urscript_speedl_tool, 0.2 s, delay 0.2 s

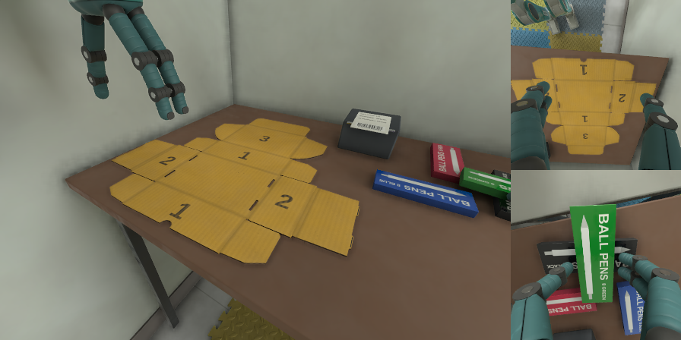R 458 229 296, 1 100 -1, -63 0 -78, 66, tips 0 -42 146, 12 41 147, -12 40 147. L -161 78 292, 0 100 0, -87 0 50, 126, tips 0 75 145, 12 -74 147, -12 -74 147. Base. Head 13 34. Camera 1048, 0 56 83, 100 0 0

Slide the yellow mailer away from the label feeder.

speedl(in_tool([0.002, 0.001, -0.172, 0.00, 0.00, 0.00]), a=5) # right
rq_move(121) # right
set_thumb([0.000, 0.000, 0.000]) # right
set_index([0.000, 0.000, 0.000]) # right
set_middle([0.000, 0.000, 0.000]) # right
speedl(in_tool([0.000, 0.000, 0.000, 0.00, 0.00, 0.00]), a=5) # left
rq_move(0) # left
set_thumb([0.000, 0.000, 0.000]) # left
set_index([0.000, 0.000, 0.000]) # left
set_middle([0.000, 0.000, 0.000]) # left
set_base([0.000, 0.000, 0.00])
set_head([0.00, 0.00])
